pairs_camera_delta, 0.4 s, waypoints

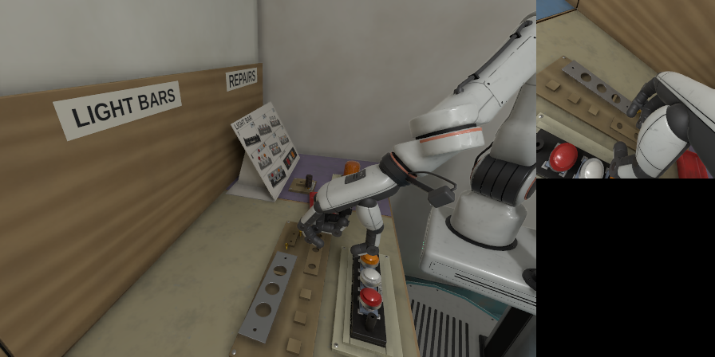R 143 150 530, 1 89 45, -95 -14 30, 31, tips 22 30 158, 23 103 160, 9 62 105, -14 58 93, -31 56 84. Base. Camera 471, 0 -89 -45

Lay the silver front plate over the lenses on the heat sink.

position x=-111 y=+35 z=-10 rotation rx=-0.4 ry=+1.1 rz=+1.1 thumb thumb_x=+0 thumb_y=-1 thumb_z=+0 index index_x=+0 index_y=+0 index_z=+1 middle middle_x=+0 middle_y=+0 middle_z=+0 ring ring_x=+0 ring_y=+0 ring_z=+0 little little_x=+0 little_y=+0 little_z=+0 | base forward=+0 left=+0 turn_left=+0.0
